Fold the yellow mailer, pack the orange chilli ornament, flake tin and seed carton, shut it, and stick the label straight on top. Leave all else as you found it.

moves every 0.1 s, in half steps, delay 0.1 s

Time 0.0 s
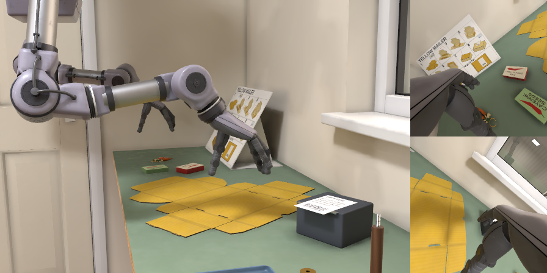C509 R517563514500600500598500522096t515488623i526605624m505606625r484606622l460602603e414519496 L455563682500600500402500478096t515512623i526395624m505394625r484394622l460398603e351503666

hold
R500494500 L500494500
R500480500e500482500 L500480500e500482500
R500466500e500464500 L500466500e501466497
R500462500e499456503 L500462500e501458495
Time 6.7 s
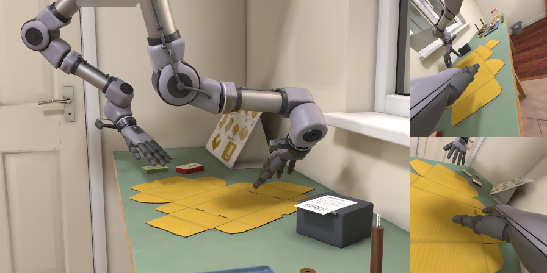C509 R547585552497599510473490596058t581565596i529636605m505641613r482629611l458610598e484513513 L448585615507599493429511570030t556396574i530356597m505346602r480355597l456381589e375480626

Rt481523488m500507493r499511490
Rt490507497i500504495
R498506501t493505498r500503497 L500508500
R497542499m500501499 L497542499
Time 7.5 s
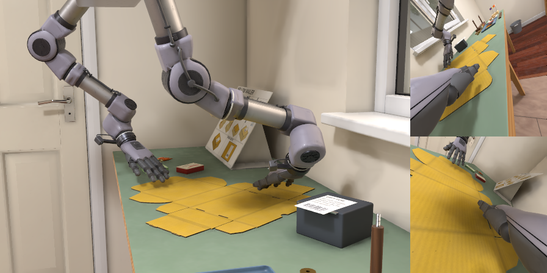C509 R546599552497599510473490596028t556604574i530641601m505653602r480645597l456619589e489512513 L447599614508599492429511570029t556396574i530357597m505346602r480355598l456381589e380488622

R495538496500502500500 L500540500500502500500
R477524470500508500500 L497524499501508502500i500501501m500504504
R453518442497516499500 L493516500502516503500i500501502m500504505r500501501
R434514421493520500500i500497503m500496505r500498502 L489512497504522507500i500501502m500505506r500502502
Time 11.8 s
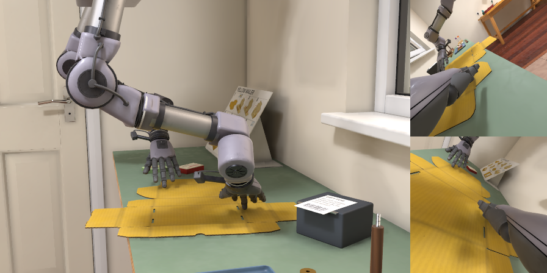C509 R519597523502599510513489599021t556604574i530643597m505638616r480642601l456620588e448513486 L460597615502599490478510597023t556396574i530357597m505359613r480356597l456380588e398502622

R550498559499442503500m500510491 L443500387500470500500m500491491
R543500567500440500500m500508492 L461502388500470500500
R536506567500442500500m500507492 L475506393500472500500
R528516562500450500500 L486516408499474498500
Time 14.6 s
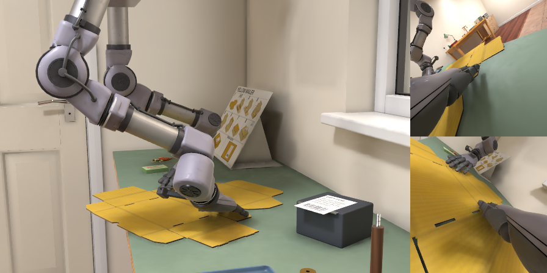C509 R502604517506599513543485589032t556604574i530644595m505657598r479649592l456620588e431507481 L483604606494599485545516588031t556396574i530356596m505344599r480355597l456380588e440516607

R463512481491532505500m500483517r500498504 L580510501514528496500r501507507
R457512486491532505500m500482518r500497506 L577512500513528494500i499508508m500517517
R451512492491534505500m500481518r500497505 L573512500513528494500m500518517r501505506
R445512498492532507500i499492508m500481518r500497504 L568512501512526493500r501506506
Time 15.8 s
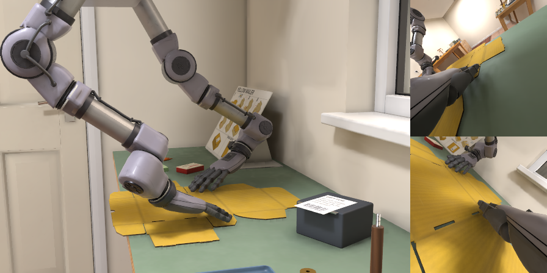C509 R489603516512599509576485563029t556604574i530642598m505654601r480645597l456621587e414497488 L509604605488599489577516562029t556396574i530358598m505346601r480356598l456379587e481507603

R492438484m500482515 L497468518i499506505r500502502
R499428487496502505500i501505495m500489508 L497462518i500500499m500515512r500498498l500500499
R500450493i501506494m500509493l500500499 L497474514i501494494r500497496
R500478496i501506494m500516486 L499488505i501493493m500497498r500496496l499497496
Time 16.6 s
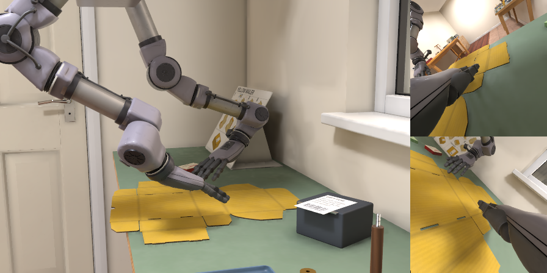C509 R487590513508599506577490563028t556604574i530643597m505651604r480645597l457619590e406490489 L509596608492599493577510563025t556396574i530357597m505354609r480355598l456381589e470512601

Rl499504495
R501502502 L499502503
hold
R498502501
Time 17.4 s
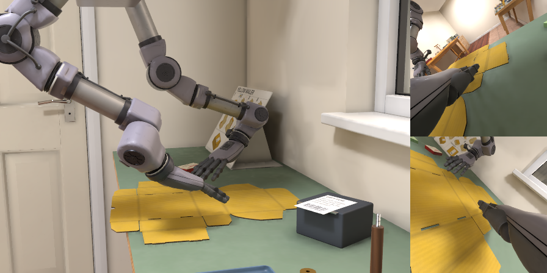C509 R487590513508599506577490563029t556604574i530643597m505653602r480645597l456619589e406490490 L509596609492599494577510563029t555396574i530357597m505347602r480355598l456381589e470512601

R505532497500484500500 L434512472498464501500
R506532499500484500500 L440512473500464500500
R507536500500486500500 L447516478500470500500
R503538498500488500500 L461524482499478498500
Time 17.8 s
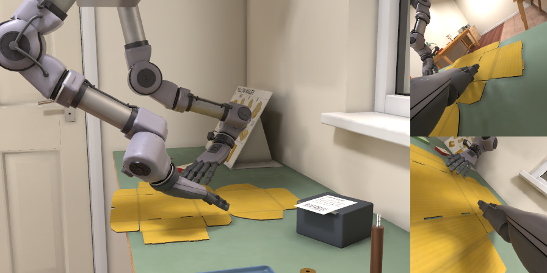C509 R488596513508599507570490571029t556604574i530643597m505653602r480645597l456619589e411494486 L498598604493599492561510579029t555396574i530357597m505347602r480355598l456381589e454515599

R502542499 L478534490499488498500
R500544500 L492540495
R489530497501510502500 L517528494500508500500r500499499
R474518492498518504500 L531520486502518499500m500503504r500501500
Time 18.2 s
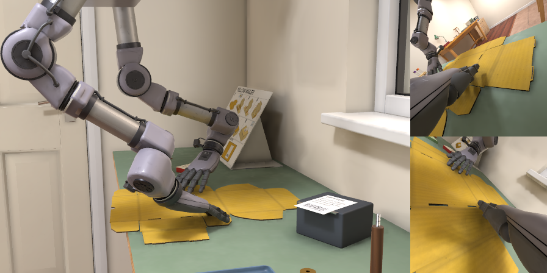C509 R489603513508599508566488574032t556604574i530645595m505657597r480646596l456619589e417498483 L492603601494599490552511585032t555396574i530355595m505343597r480353596l456381589e449516600

R468512489496522505500m500496505r500497504 L543512479505522497500m500504505r500502502
R465510484494522506500i499496505m500494507 L546508479507522496500m500505507r500503503l499497496
R472510489495516508500i499495506m500494508r501495506 L529506487510514497500i499505506m500506508r500504504
L514506496m500507510r500504505l499497496
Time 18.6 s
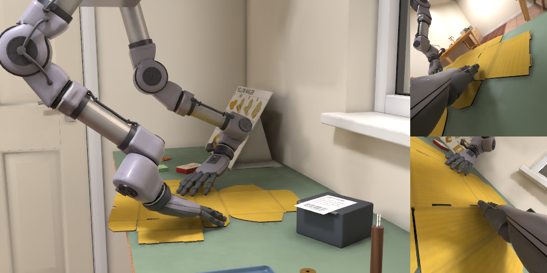C509 R485604512511599509575486565034t556604574i531647593m505659594r479648593l456619589e414496484 L499605598492599488564515576034t555396574i531353592m505341594r479352593l456380588e462514599

Rm500493509 Li499506507m500509511
Ri499494507m500491511r501494508 L503508501i499506507m500511513r501505506l500498497
R489506493i499493508m500490512r501493508 L503506501i499506508m500513515l500501500
R489480490i499493508r501493508 L501490506i499507508m500512514r501505507
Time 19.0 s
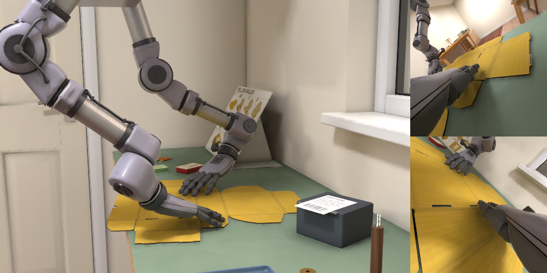C509 R484604512511599508577486562033t556604574i531646593m505659595r480648594l456619589e413495485 L500604598491599489566514574033t555396574i531354593m505341595r480352593l456379587e464513598

R491452485i499493508m500489512r501492508 L502474511i499508509r501505507
R495434484m500490510r500496504 L499462514i499505505m500512513r501506507l499496495
R503430489i500502498m500500501r500502497 L499460514i500501501m500509509r500501500l499496495
R503454493i501504495m500505495r500505495 L498472508i500496496m500501500r500498497
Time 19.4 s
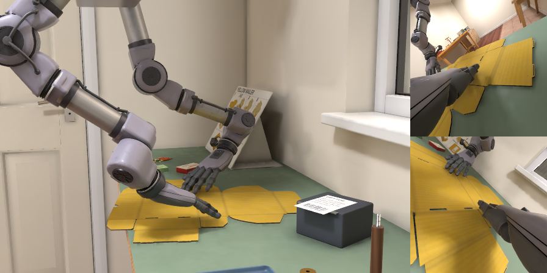C509 R483596509508599507577489563024t556604574i530639602m505647608r480640602l456619589e407491485 L500600599492599491565512575024t555396574i530361602m505352608r480358601l457382590e460514597

R501482497m500506493 Lm500494494r500496496
Rm500501498 Li500497496m500492492
Ri500501499m500499500 Lm500494494r500499499
Rm500504495 Li500499499
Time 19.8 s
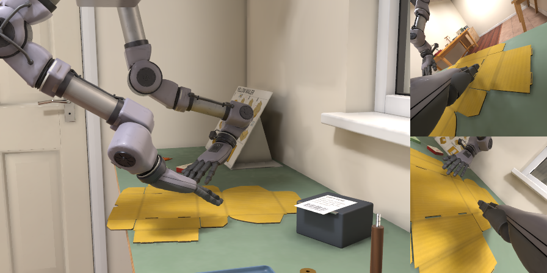C509 R483590508508600506577490563027t556604574i530642597m505650607r480645597l456620589e405488485 L500596600493599492565510575027t555396574i530358598m505350605r480355598l456381589e457515596

Rm500505494
L502500499m500499499
hold
L502500499
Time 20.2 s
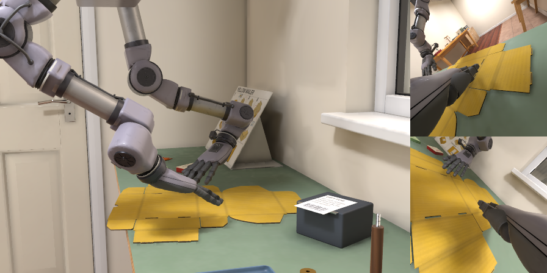C509 R483590508508600506577490563028t556604574i530643597m505650606r480645597l456620589e405488485 L500596600493599492565510575029t555396574i530357597m505347602r480355598l456381589e457515596

Rm500499500
Rm500503496
hold
Rt503498501i500498502m500504495
Rt519481512i499490511m500481512r501491508l500500499
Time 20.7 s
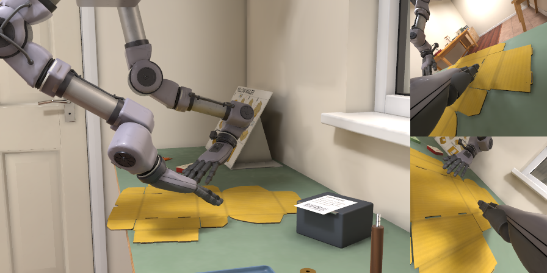C509 R483590508508600506577490563027t556604574i530643597m505649607r480645597l456620589e405488485 L500596600493599492565510575029t555396574i530357597m505346602r480355597l456381589e457514596

Rt521452530i497480519m500430516r505455523l504481512
Rt501424545i497472522m500400485r508411507l513440511
Rt457409540i497473517m500418455r508408463l516421480
Rt442427522i498480510m500461453r504441451l512441461
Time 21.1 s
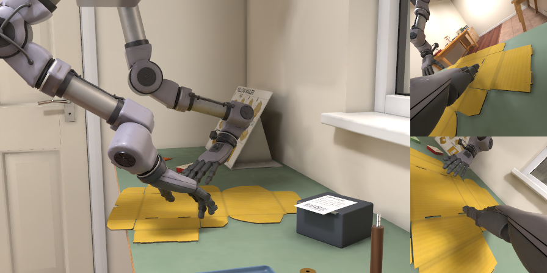C509 R483590508508600506577490563025t576563601i528625614m505582623r485599620l461597603e405488485 L500596600493599492565510575029t555396574i530357597m505346602r480355597l456381589e457514596

Rt457455505r501482464l504475463
Rt481480497m500499492
Rt491492498r500500494l500499494
Rr500500495l500501496
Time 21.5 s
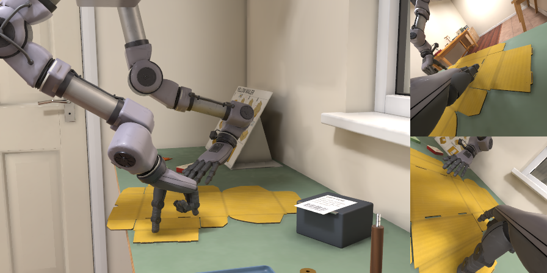C509 R483590508508600506577490563069t521490624i526606624m505543576r489540571l473537564e405488485 L500596600493599492565510575029t555396574i530357597m505346602r480355597l456381589e457514596

Rl500501497
hold
R486494511503496498500t499504501i499492501
R459484532510492494500t499507502i499488502
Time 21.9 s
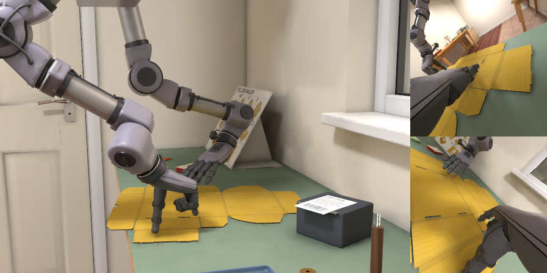C509 R483590508508600506577490563072t516487623i526605624m505544574r489540566l473538560e405488485 L500596600493599492565510575029t555396574i530357597m505346602r480355597l456381589e457514596

R437476547516488492500t500510501i499487501
R429472552518486491500t500511501i499488497
R432472553518486491500t500511498i499489491
R432472553518486491500t500510493i500490487
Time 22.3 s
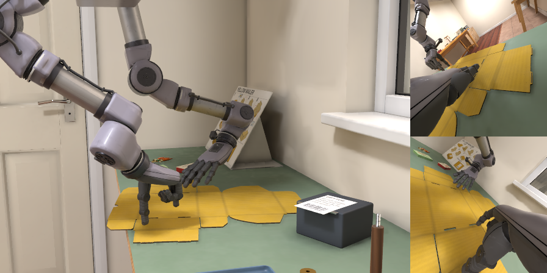C509 R473586517512598516572481567054t515498625i524590625m505544574r489540566l473538560e399481485 L500596600493599492565510575029t555396574i530357597m505346602r480355597l456381589e457514596

R448478541515490493500t500510489i500491487
R471488522510494497500t500510486i500496493
Rt500510490i500496497
Rt500503501i500497499
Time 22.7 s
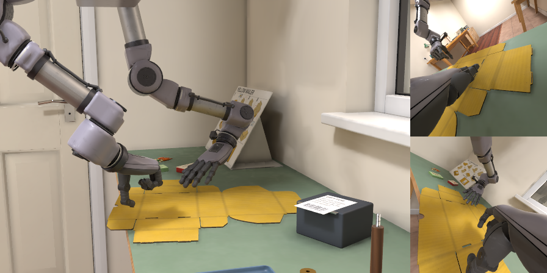C509 R462581526515596526566471569034t516511614i524577610m505544574r489540566l473538560e396476485 L500596600493599492565510575029t555396574i530357597m505346602r480355597l456381589e457514596

Rt500509501i499488496m500500498r500500498l500500498
Rt500501498i500499500m500499500r500501500l500500499
Rm500500501
Ri500505502m500500501r500500501l500500501 B494505500
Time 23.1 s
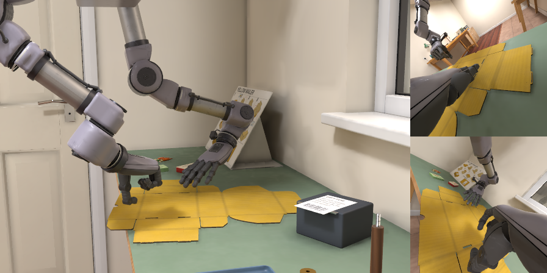C509 R462581526515595526566471569022t516520612i523570608m505543573r489540565l473538559e396476485 L500596600493599492565510575029t555396574i530357597m505346602r480355597l456381589e457514596

Rt500500499i500497499 B484515500
Ri500500499 B473527500
Ri500501500 B466534501
B465535501
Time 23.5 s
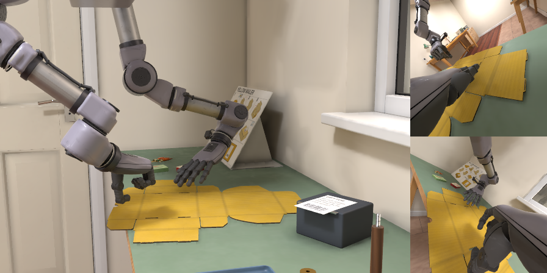C509 R456581529515595526566471569024t516518609i523572609m505543574r489540566l473538559e389476489 L494596604493599492565510575029t555396574i530357597m505346602r480355597l456381589e451514600

B470529500
B481518500
hold
hold
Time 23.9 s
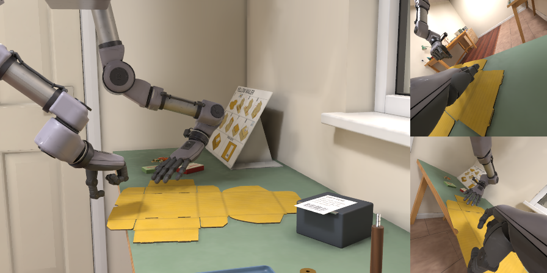C509 R440581539515595527566471569025t516519609i523574610m505543574r489540566l473538559e374476497 L478596614493599493565510575029t555396574i530357597m505346602r480355597l456381589e436515608

hold
hold
hold
hold
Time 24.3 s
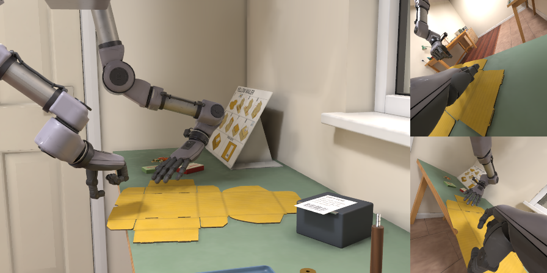C509 R441581538515595526566471569025t516519609i523574610m505543574r489540566l473538559e375476497 L479596613493599492565510575029t555396574i530357597m505346602r480355597l456381589e436514608

R494514513513500494500 L510502485497478502500
R487526524525502492500 L518504468494458501500
R488532526530504489500 L522504459492446502500
R489532528532504488500 L522504459490446503500
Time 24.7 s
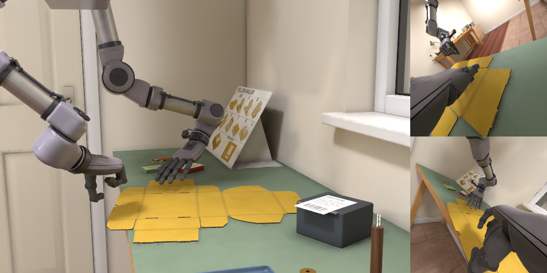C509 R440584541518592534565463566025t516519609i523575610m505543574r489540566l473538559e378480493 L481597610494599490554512583029t555396574i530357597m505346602r480355597l456381589e435515609

R490532527532502488500 L523504460489446502500
R494530525530502489500 L525504459491446501500
R497520514521502492500 L522504459491446501500
L520504460491448501500
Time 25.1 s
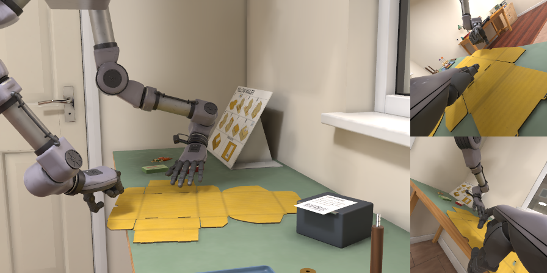C509 R438589548526581552562444555025t516519609i523575610m505543574r489540566l473538559e387490491 L486597601497598482519518597029t555396574i530357597m505346602r480355597l456381589e430516610

L512502474494466501500
hold
hold
hold
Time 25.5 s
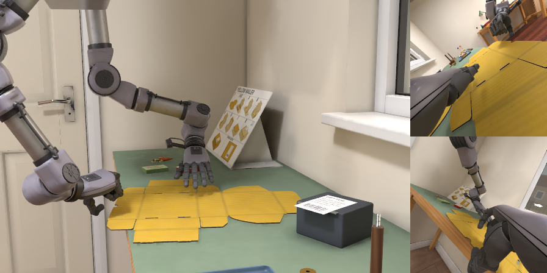C509 R438590548528578555562441552025t516519609i523575610m505543574r489540566l473538559e390492491 L488598595501597478495522597029t555396574i530357597m505346602r480355597l456381589e425516609

hold
L500500500
R502498499
hold
hold
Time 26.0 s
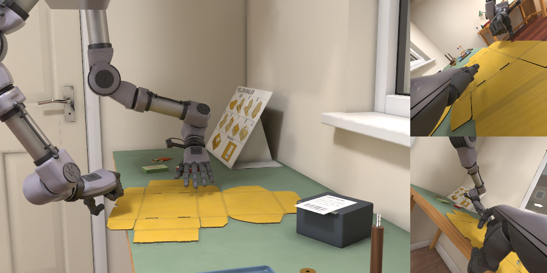C509 R438590548528578555562441552025t516519609i523575610m505543574r489540566l473538559e390492491 L488598595501597478495522597029t555396574i530357597m505346602r480355597l456381589e425516609

hold
R507524508500502500500 L505518485500502500500
R513544513 L510538473
R523542514500502500500 L511544475
R526524512500502500500 L504538488
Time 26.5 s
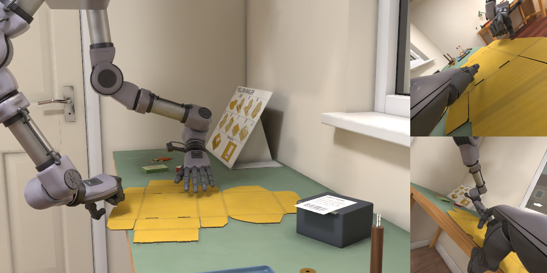C509 R440595550528578555562441552025t516519609i523575610m505543574r489540566l473538559e393496493 L489602593501597478496522597029t555396574i530357597m505346602r480355597l456381589e429515608

R530512510 L499536498
R532504511 L498534508m500502502
R523500503 L497538514m500505506l500498497
L496542516m500506507l500499498
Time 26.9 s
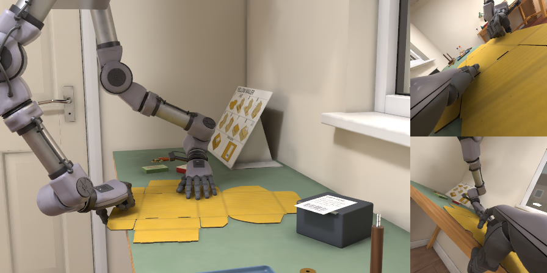C509 R446598552529578555563441551025t516519609i523575610m505543574r489540566l473538559e398500495 L490607591502597474496526597034t555396574i531353592m505341595r479352593l456379586e434515610

L493536516511500503500i499504505m500505507r501504506
R499500503 Li499505506m500507509
Li499508510m500508511r501507509l501504503
Lt501501501i499510512m500509511r501510512l500502501
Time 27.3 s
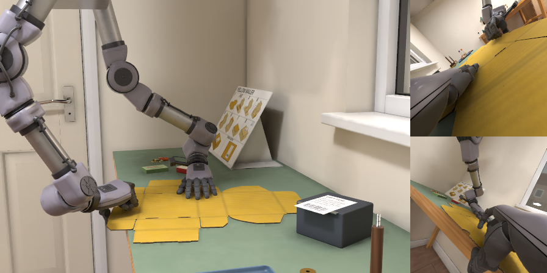C509 R447598552529578555563441551025t516519609i523575610m505543574r489540566l473538559e398500495 L491609591502595470497530595035t555395573i531351589m505340593r479350590l455376583e438514614

Li499511513m500510512r501511512l501504503
Li498512514m500510512r501511512l501502501
R498498504 Lt501501501i498512514m500512514l501504503
R497498507 Lt501501502i498513515m500513515r501509511l500501499
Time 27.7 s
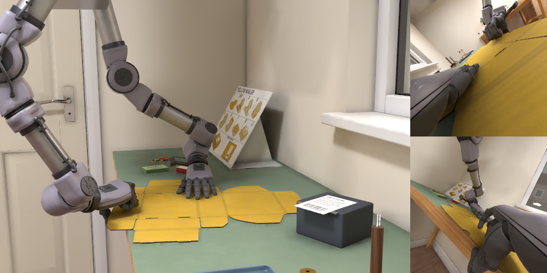C509 R447598552529578555563441551025t516519609i523575610m505543574r489540566l473538559e398500495 L491609591503595469498531595034t555396574i531352590m505341594r479351592l455377584e438514614

L493530519m500514516r501510511l501503501
Li498514516m500514516r501510512l500502500
Lt502502501i498515516m500515517r501511513l500500498
Lt501501501i498513515m500516517r501512513l499497495
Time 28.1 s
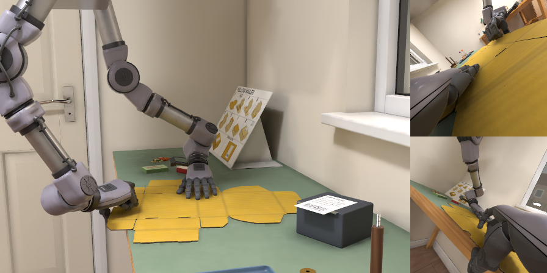C509 R447598552529578555563441551025t516519609i523575610m505543574r489540566l473538559e398500495 L491609591502595468498532595034t556396575i531353592m505342595r479352593l456378584e439514614

R498492504498500501500 Li498514515m500517518r502514515l500499498
R498478504498498504500 Li498515516m500518519l500499500
R500464504496498505500 Li498517517m500519519r502515516l501502504
R508456505494496506500 Li498518518m500520520r502516516l501502504
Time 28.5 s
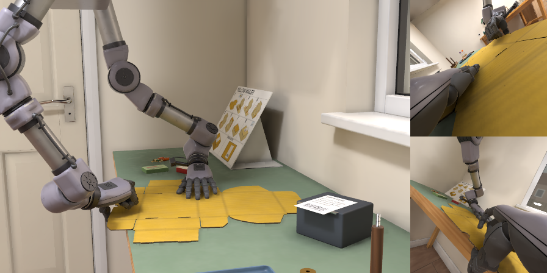C509 R447596552528579554563442552025t516519609i523575610m505543574r489540566l473538559e396498495 L491609591502595468497532595034t556396575i531353592m505342596r479352593l455376581e439514614

R517452509494496509500 Li498519518m500521520r502517517
R528450509492496510500t500502499 Li498518518m500521520
R539454507494496509500 Li498519518m500522521r502518517
R549460508496494505500t499504498 Lt500500499i498520518
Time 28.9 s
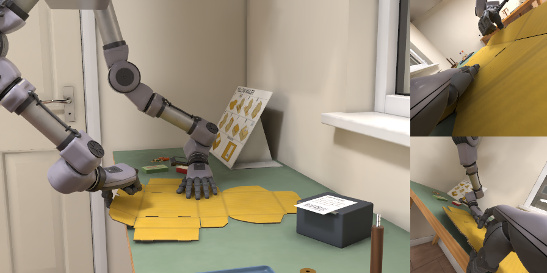C509 R449587552522583551565449556028t516515610i523575610m505543574r489540566l473538559e387491496 L491609590502594467498533594032t556396575i531354594m505344598r480354595l456378585e439514614

R556468508497492502500t498505498 Lm500522521r502518517
R559480509497492502500 Li497521519m500524522
R562492509497492502500t497505499 Lt499500500r502519517
R559504509496492505500t497506499 Lt502501500i497522519
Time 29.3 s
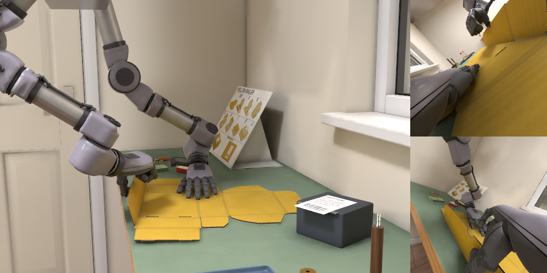C509 R459581553517585549563452561028t517516608i523575610m505543574r489540566l473538559e387491499 L491609590503594466498534594032t556396574i531354594m505344599r480354596l456378585e439514615

R553514510494494506500 Li497522520r502519517
R543518509493494504500t497506499 Lt500499500i497523520m500525522r502519517
R531520509495496503500 Lr502519517
R525522506497496502500 Li497523520m500525522
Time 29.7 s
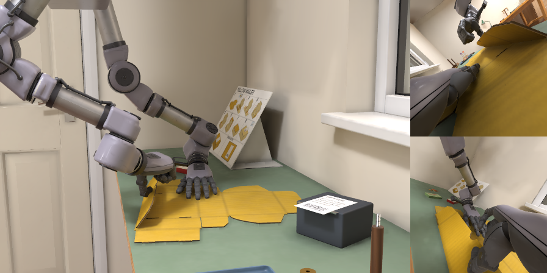C509 R469583554511588547562457565024t516520608i523575610m505543574r489540566l473538559e393497502 L491609590503594466498534594032t557397574i530355595m505344599r480355596l456378585e439514615

R518518506498498504500t498502500 Lr502520517
R513512506t497501501 Li497524520m500526522
hold
Rt494500502 Li497524520m500526522
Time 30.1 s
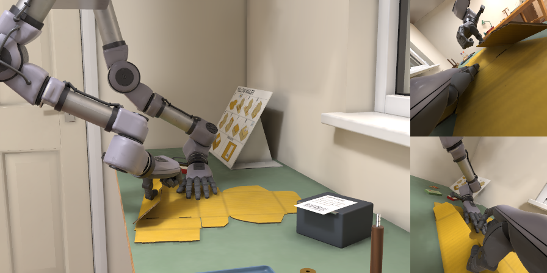C509 R472585553508589545563460567023t518521606i523575610m505543574r489540566l473538559e395499503 L491608590503594466498534594031t556396574i530356596m505345600r480355597l456378585e439514615

R497500507502500496500t494499502 Li497524520m500527522
R478484506506502491500t493499503
R458478504508504490500
R443480499509504492500t496498502 Li497525520m500528522
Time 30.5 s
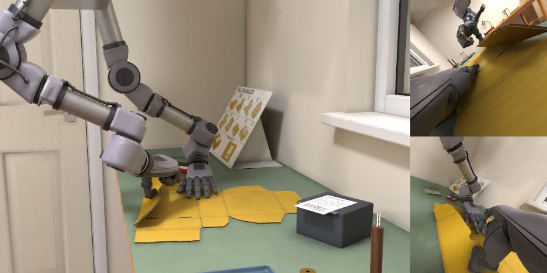C509 R470584554511588546563458566023t515521608i523575610m505543574r489540566l473538559e393498502 L491608590503594466498535594030t556396574i530356596m505345601r480356598l456378585e439514615

R435488497509506495500t498498501
R433496494507508496500t499498500
R441486491505506497500t501498500 Lr502518516
R462460490t503499499
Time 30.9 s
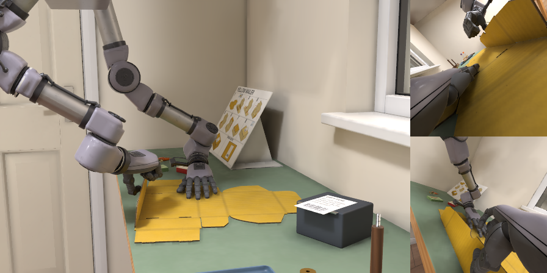C509 R459580552517585549564452561025t511519610i523575610m505543574r489540566l473538559e386491498 L491608590503594465498535594030t556396574i530357597m505346601r480356598l456378585e439514615

R482454494t504500499
R493474500500500500500
Lr502517515
hold
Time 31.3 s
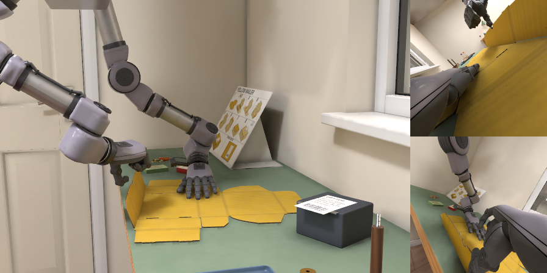C509 R454573550518585550564451560026t515518609i523575610m505543574r489540566l473538559e381484496 L491608590503594465498535594030t556396574i530357597m505346601r480356598l456378585e439514615

Lm500528522
Li497525520
hold
R499502505
R499504505 Lr502517514
hold
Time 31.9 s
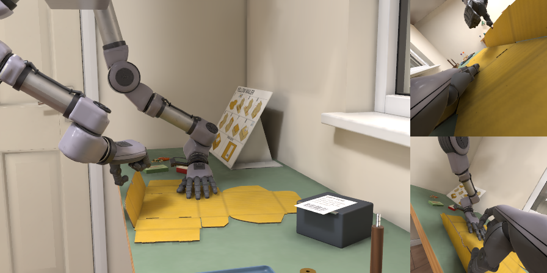C509 R454573550518585550564451560026t515518608i523575610m505543574r489540566l473538559e381484496 L491608590503594465498535594029t556396574i530357597m505346601r480356598l456378585e439514615

Lr502516514
Lm500529522
R503498501501502502500
R536484486496508509500
R574470467491514517500
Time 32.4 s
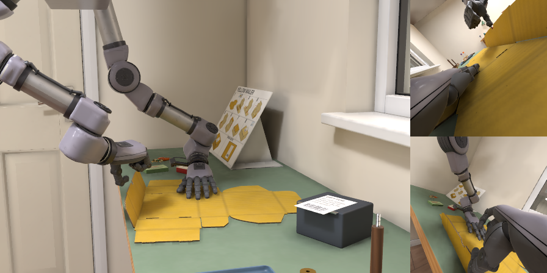C509 R455573550518585549565452559026t515518608i523575610m505543574r489540566l473538559e381484496 L491608590503594465498535594029t556396574i530357597m505346601r480356598l456378585e439514615

R597462460489518521500 Lr502515514
R600466461489520521500
R604474467488522519500
R607486473486522520500
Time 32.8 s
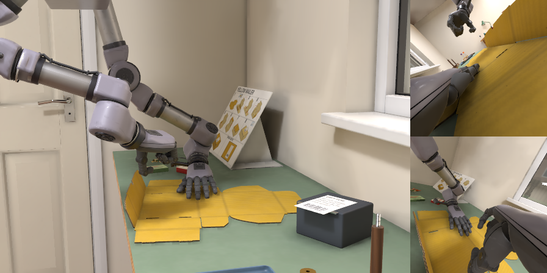C509 R474567541511590542578466553026t515518608i523575610m505543574r489540566l473538559e383487497 L491608590503594465498535594029t556396574i530357597m505346601r480356598l456378585e439514615

R611498482486520520500 Lr502515513
R615506489486520520500
R618514494488520519500
R617516497489520521500 Lr502514513
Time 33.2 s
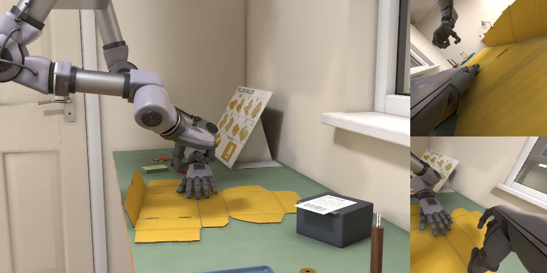C509 R497566536503594533588482544026t515518608i523575610m505543574r489540566l473538559e396500502 L491608590503594465498535594029t556396574i530357597m505346601r480356598l456378585e439514615

R617518497489518521500
R616518498488518519500 Lm500528522
R612522500487518517500
R611528506489516516500
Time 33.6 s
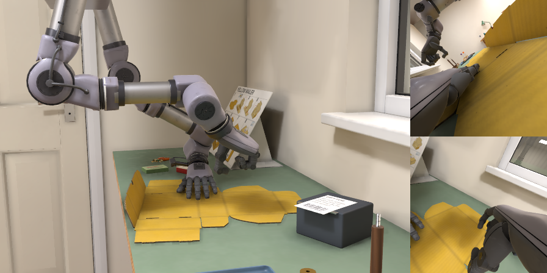C509 R521570534493596526595498533026t515518608i523575610m505543574r489540566l473538559e419512506 L491608590503594466498535594029t556396574i530357597m505346601r480356598l456378585e439514615

R610536513490516518500 Lr502514513
R605542519490514515500
R600550526491514512500 Lr502514512
R593554530493512511500
